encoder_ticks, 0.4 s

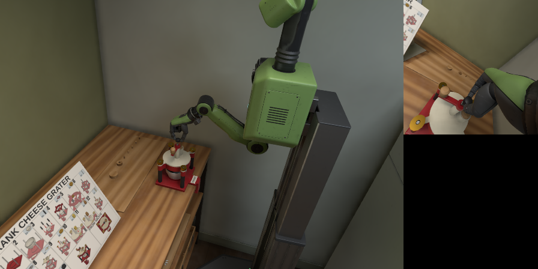R joints -8 8 135 -89 12, 408 -194 1091, 2 -1 -100, 99 -15 2, 8, tips 16 30 124, 16 61 126, 7 45 63, -10 43 56. Torso joints 932. Base. Camera 152 859 1849, 12 -82 -56, -98 -20 9
1962,2138,3580,1031,2185,8,16,30,124,16,61,126,7,45,63,-10,43,56,932,0,0,2048

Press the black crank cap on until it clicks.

1957,2136,3572,1044,2184,0,17,42,121,17,50,122,7,45,63,-10,43,56,932,0,0,2048
